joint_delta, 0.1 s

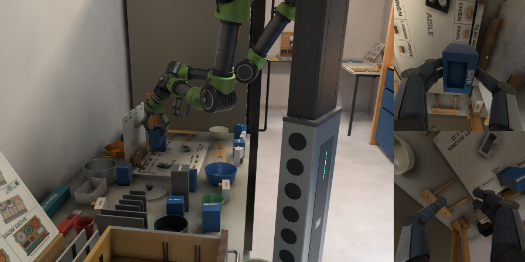R joints -22 24 70 -37 -106 -75, 578 -89 159, 1 2 -100, -1 100 2, 49, tips 0 -33 145, 12 33 146, -12 33 146. L joints -17 6 90 -30 -70 -129, 543 137 133, -1 0 -100, 86 50 -1, 44, tips 0 30 145, 12 -31 146, -12 -31 147. Torso joints 838. Base. Camera -543 1169 640, 60 -73 -32, -77 -63 0

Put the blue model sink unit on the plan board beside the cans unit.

R500500499500500500501t500500500i500500500m500500500 L499506438490551532485t500480494i500517496m500517496 B500500500
